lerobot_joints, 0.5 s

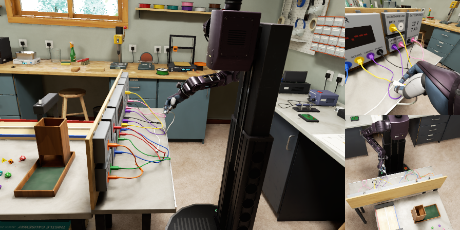R joints -41 26 -12 132 -20 -58 110, 270 -193 130, 41 41 -82, 50 -85 -18, 1, tips 16 31 104, 13 51 105, 6 38 54, -9 36 48, -19 35 44. Torso joints 831. Base. Camera 353 1037 611, -9 -92 -38, -100 7 6
{"j1.pos": -41.3, "j2.pos": 26.4, "j3.pos": -12.0, "j4.pos": 132.4, "j5.pos": -20.3, "j6.pos": -57.6, "j7.pos": 110.1, "grip.pos": 2, "thumb_x.pos": 16.1, "thumb_y.pos": 30.6, "thumb_z.pos": 104.1, "index_x.pos": 13.0, "index_y.pos": 51.4, "index_z.pos": 105.3, "middle_x.pos": 5.5, "middle_y.pos": 37.6, "middle_z.pos": 53.9, "ring_x.pos": -8.7, "ring_y.pos": 36.0, "ring_z.pos": 48.1, "little_x.pos": -18.7, "little_y.pos": 35.0, "little_z.pos": 43.5, "t1.pos": 830.8, "forward.pos": 0.0, "left.pos": 0.0, "turn_left.pos": 0.0}

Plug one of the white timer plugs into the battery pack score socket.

{"j1.pos": -41.3, "j2.pos": 26.7, "j3.pos": -11.7, "j4.pos": 132.2, "j5.pos": -20.0, "j6.pos": -57.4, "j7.pos": 110.2, "grip.pos": 0, "thumb_x.pos": 15.9, "thumb_y.pos": 37.0, "thumb_z.pos": 102.2, "index_x.pos": 14.0, "index_y.pos": 44.8, "index_z.pos": 103.3, "middle_x.pos": 5.4, "middle_y.pos": 37.8, "middle_z.pos": 53.7, "ring_x.pos": -8.7, "ring_y.pos": 36.0, "ring_z.pos": 48.1, "little_x.pos": -18.1, "little_y.pos": 35.1, "little_z.pos": 43.3, "t1.pos": 830.8, "forward.pos": 0.0, "left.pos": -13.6, "turn_left.pos": 0.0}
